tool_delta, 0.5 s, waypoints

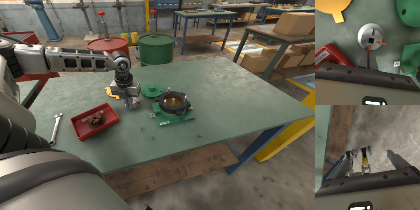R 347 204 46, 0 100 0, 83 0 -56, 110. L -129 397 422, 0 100 0, 99 0 -14, 4. Base. Head 34 43. Camera 1272, 0 68 73, 100 0 0

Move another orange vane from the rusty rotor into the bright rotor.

L501500504500500500496 B500500500
